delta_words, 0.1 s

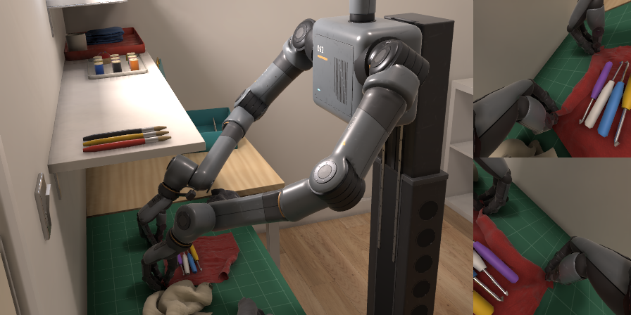R -277 784 1320, 2 100 2, -93 2 -38, 0, tips 16 41 125, 24 52 125, 6 50 125, -13 48 121. L -230 786 1126, 1 100 1, 97 0 -23, 0, tips 17 -43 121, 24 -56 124, 6 -55 124, -13 -52 121. Base. Camera 1581, -2 38 93, 100 6 0

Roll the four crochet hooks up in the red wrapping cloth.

R down 2 tipaway 0t502521491i499487495m500492496r500500501 L down 2 tipaway 0t502487495i499509497m500503499r500500500 B500500500
